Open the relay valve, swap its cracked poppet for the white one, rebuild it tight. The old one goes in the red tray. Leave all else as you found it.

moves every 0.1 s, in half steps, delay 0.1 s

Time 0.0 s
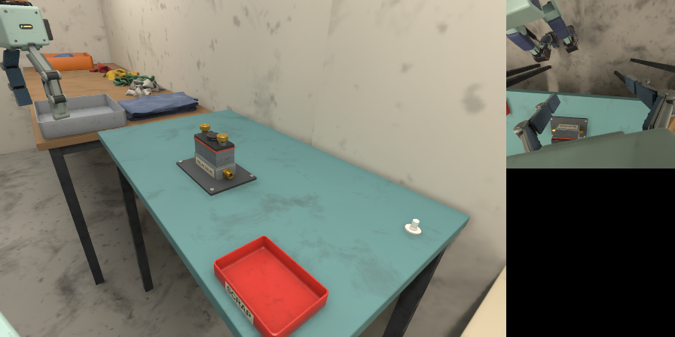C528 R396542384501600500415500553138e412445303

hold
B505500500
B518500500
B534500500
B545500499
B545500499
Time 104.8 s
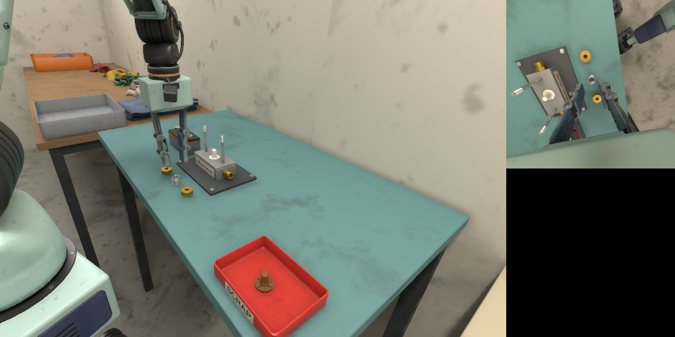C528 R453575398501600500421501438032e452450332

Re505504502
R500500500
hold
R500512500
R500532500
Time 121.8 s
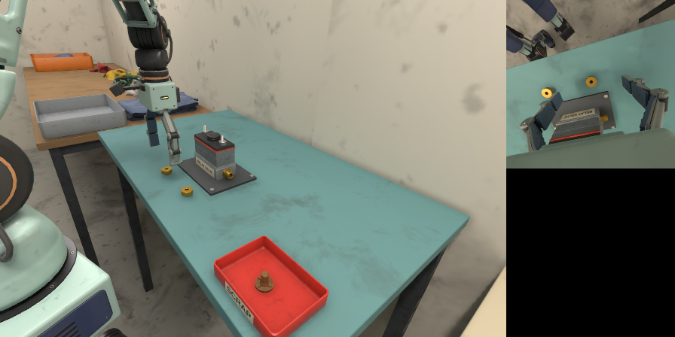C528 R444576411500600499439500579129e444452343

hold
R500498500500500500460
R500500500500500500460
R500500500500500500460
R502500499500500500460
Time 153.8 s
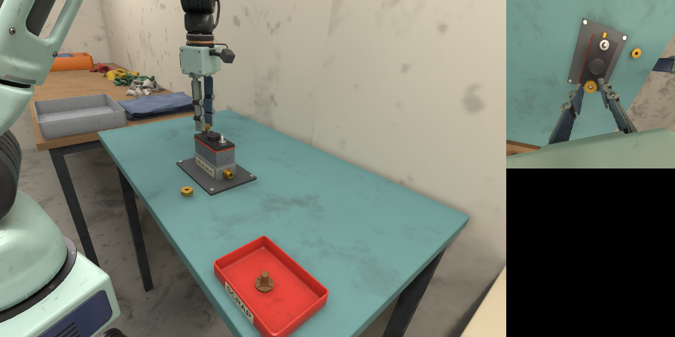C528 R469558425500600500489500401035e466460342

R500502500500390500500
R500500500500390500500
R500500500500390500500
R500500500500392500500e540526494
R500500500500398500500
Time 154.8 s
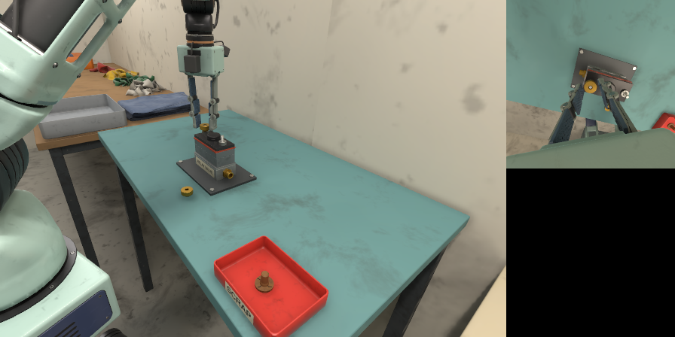C528 R469558425501600500594499465036e479467341

R498500501500516500500
R500500500500548500500
R500500500500578500500
R500500500500592500500
R500500500500594500500
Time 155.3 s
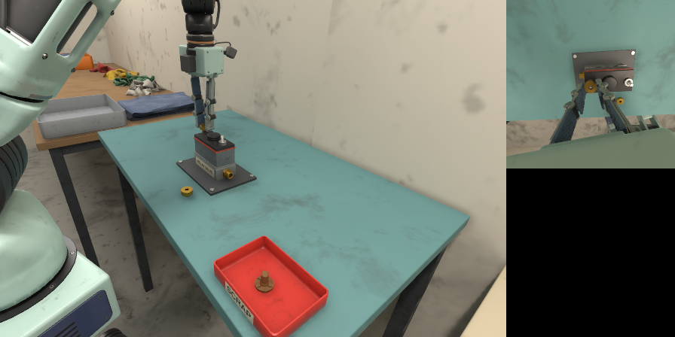C528 R469558425500600500557500418025e473464341

R500500500500594500490
R500500500500592500500
R500500500500594500500
R500500500500594500500
R500500500500592500500e479492507
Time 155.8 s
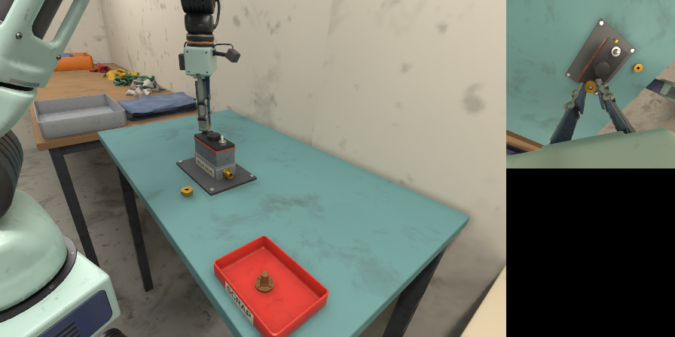C528 R469558425500600500480500402025e465459342

R500500500500592500500
R500500500500594500500
R500500500498594501500
R500500500498594501500
R500500500500594500500
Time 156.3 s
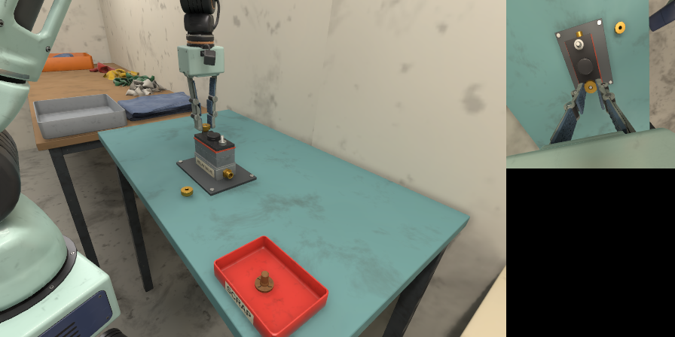C528 R469558425500600500411500454025e458457344

R500500500500592500500
R500500500498592501500
R500500500500588500500
R500500500500580500500
R500500500500566500500
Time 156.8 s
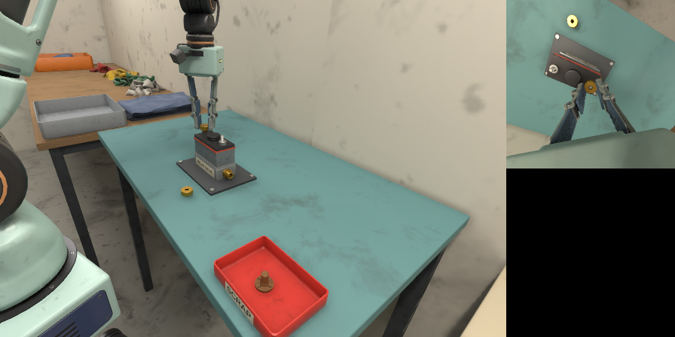C528 R469558425500600500408500540025e453455346

R500500500500552500500
R500500500500530500500
hold
R500500500500502500500
hold
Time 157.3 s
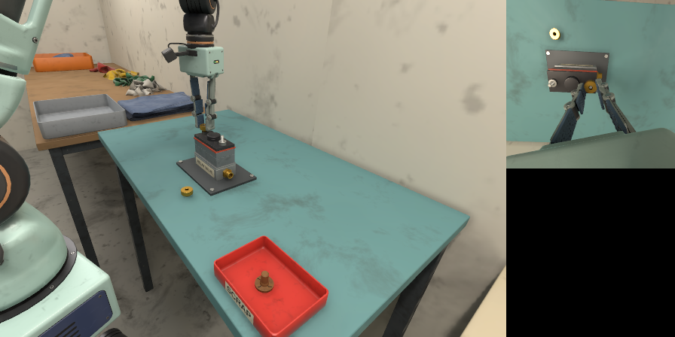C528 R469558425500600500417500556025e452455346

R500500500500504500500
R500500500500522500500e504500500
R500500500500540500500
R500500500500546500500
R500500500500542500500
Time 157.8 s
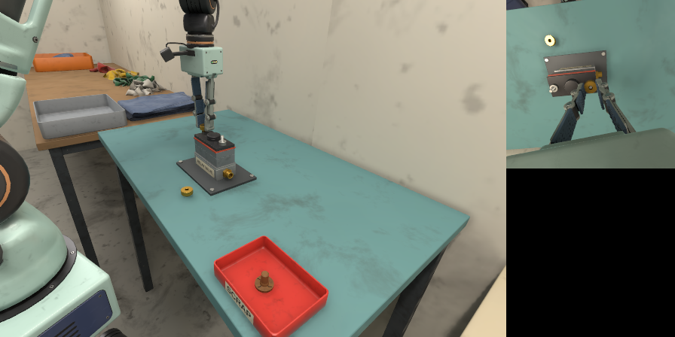C528 R469558425500600500433500574025e451455346

R500500500500526500500
hold
hold
R500500500500504500513
hold
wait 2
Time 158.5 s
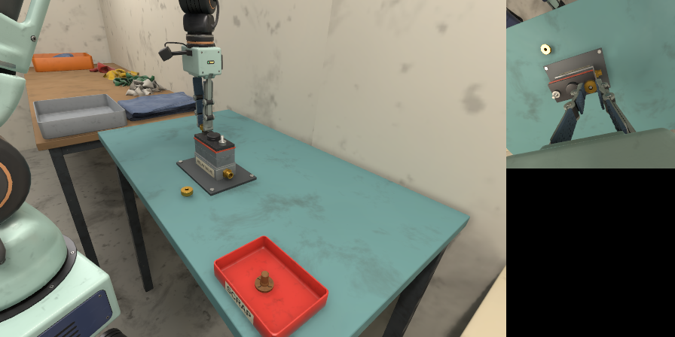C528 R469558425500600500441500581026e451455346

hold
hold
hold
R500498500
R500496500
R500488500
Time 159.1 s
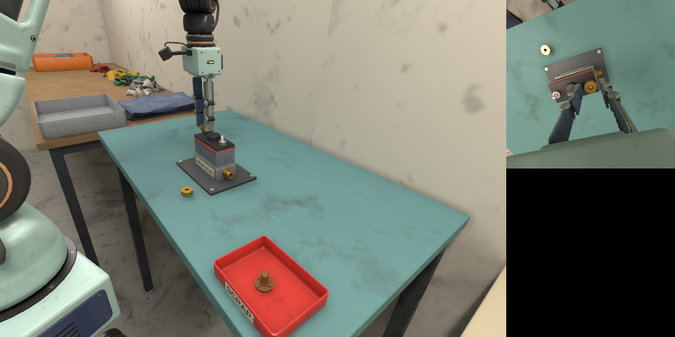C528 R469558425500600500442500581038e450455346

R500478496500496500500
R496474475500476500500
R491476450500452500500
R488486422500430500500
R488494405500414500500
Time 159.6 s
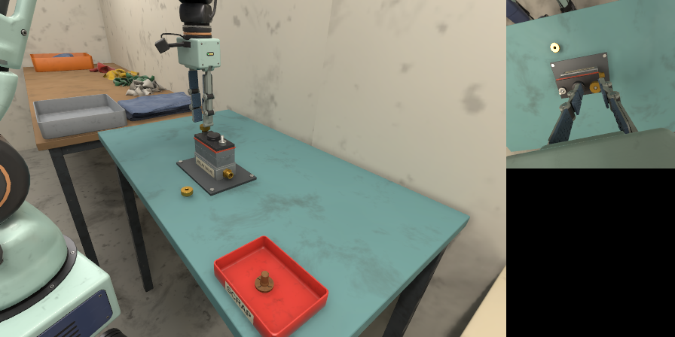C528 R467552415501600500419500558038e446450336

R486498397498406501500
R483504400498404501500
R486524414498408501500
R490548430497414499500
R494574455497414499500
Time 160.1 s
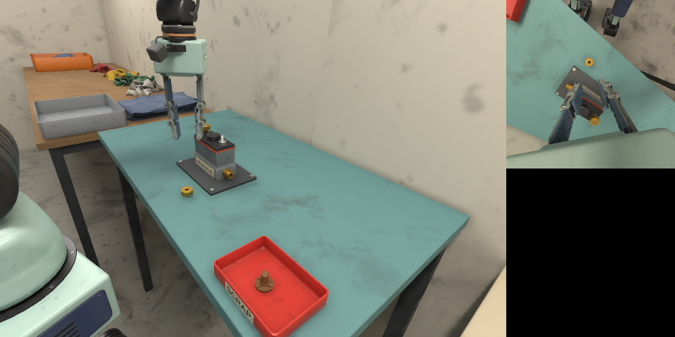C528 R463556391500600500401501484038e434444320

R495590473498410501500
R498584488498424501500
R500564496500444500500
R499534498502470499500
hold
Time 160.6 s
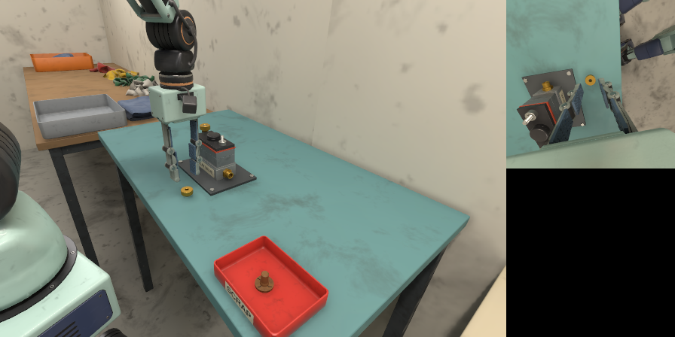C528 R463576386500600499433500426038e442446326

hold
hold
R500522500
R501542502
R501540502
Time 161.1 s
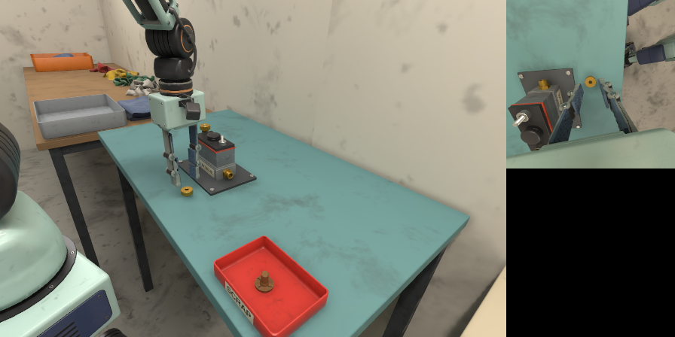C528 R462580386500600500434500425038e445447329

R500528500
R499514498
hold
R500500500
hold
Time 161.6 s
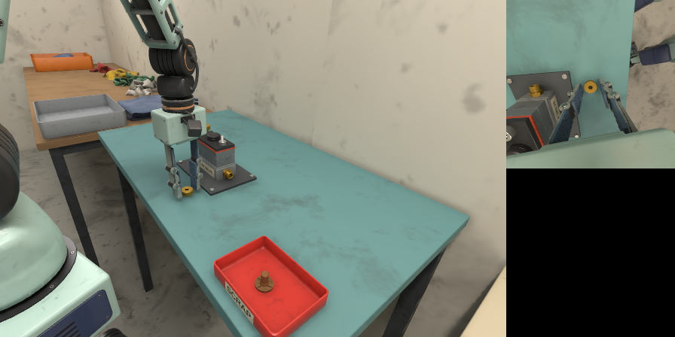C528 R463585386500600500434500425038e447449331

R500500500500500500484
hold
hold
hold
hold
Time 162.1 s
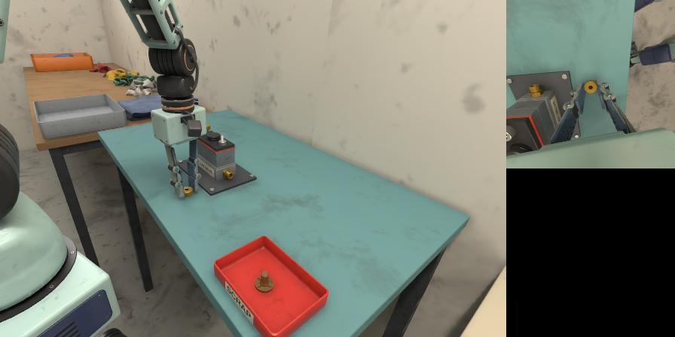C528 R463585386500600500434500425027e447449331

hold
R500500500500500500494
hold
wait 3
R500488500
R500472500500496500500
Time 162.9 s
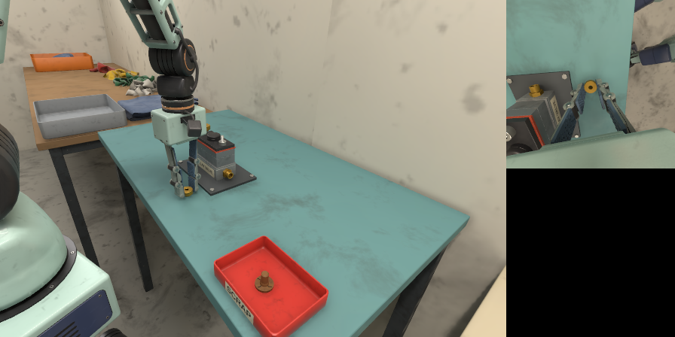C528 R462584386500600500434500425026e447448330

R501450502500478500500
R502430504498456501500
R505414504498438501500
R508408507500430500500
R515408515500426500500
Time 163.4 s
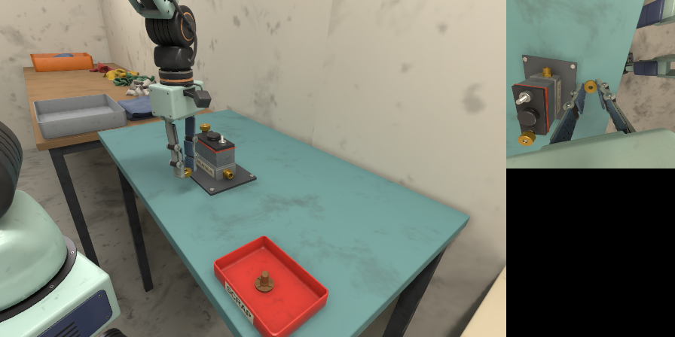C528 R463567387500600500465500406026e436445321

R521416523500426500500
R533436537500430500500
R544460549500434500500
R555482561500432500500
R560498565500432500500
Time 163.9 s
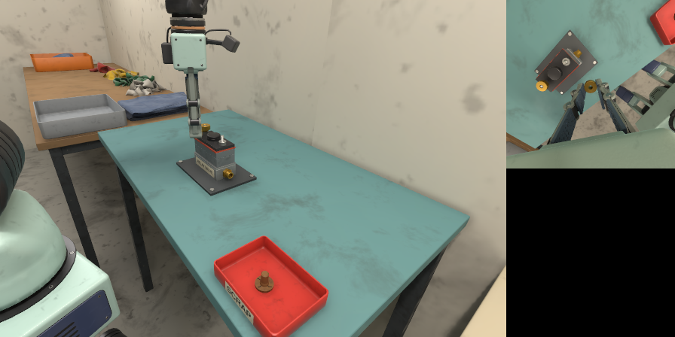C528 R472549396500600499531499405026e442446324

R551512557500442500500
R538522541502456499500
R519520519504476498500
R506512506
hold
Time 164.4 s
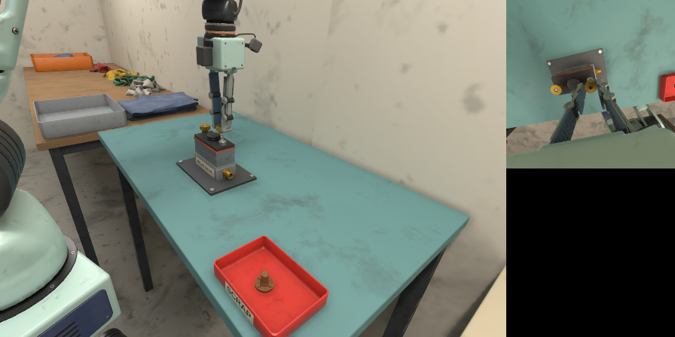C528 R482553407500600500566500425026e454451331

R500502500
hold
hold
R499502498
R499506498
R499514498
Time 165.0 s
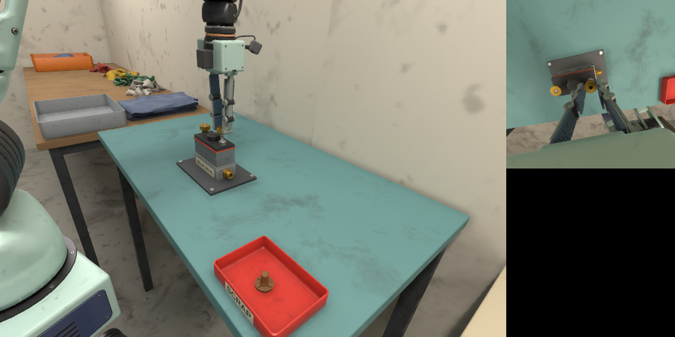C528 R482553407500600500566500425026e455451331

R500522500
R500518500
R500506500
hold
hold
